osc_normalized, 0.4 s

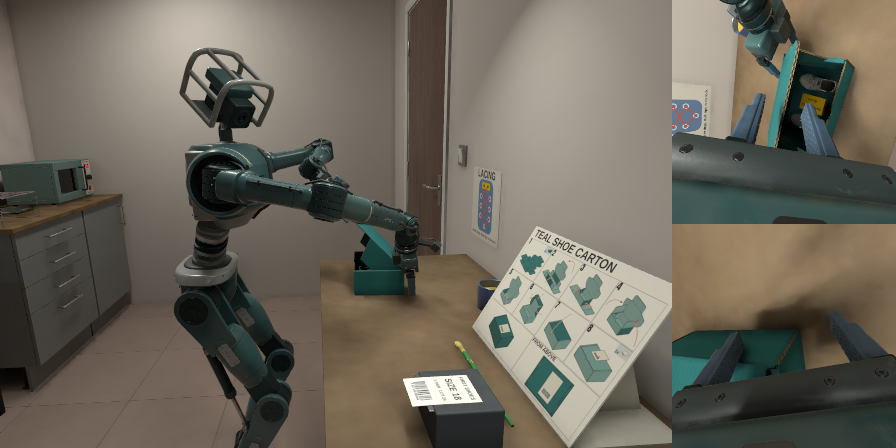R 575 -127 50, 13 33 -93, -5 -94 -34, 100. L 411 -18 244, 62 -37 -70, -73 8 -68, 43. Base. Camera 296 -1334 507, 5 97 -22, 100 -5 -3

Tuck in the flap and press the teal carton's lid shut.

[-0.017, 0.004, -0.002, 0.000, 0.000, 0.000, -0.81, 0.055, -0.009, -0.064, 0.000, 0.000, 0.000, 0.99, 0.000, 0.000, 0.000]
